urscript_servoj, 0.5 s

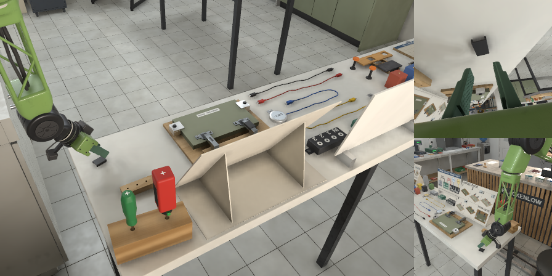R joints -18 64 109 -115 30 -13, 875 156 43, 45 -33 -83, 58 81 -1, 36. Torso joints 867. Base. Camera 154 -231 776, 75 7 -66, 13 -99 3
servoj([-0.3224, 1.1084, 1.9032, -2.0088, 0.5317, -0.2202])
rq_move(168)
set_torso([0.867])
set_base([0.000, 0.000, 0.0000])

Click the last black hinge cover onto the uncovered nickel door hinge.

servoj([-0.3435, 1.1246, 1.9001, -1.9915, 0.5545, -0.1969])
set_base([0.000, 0.000, -0.0004])
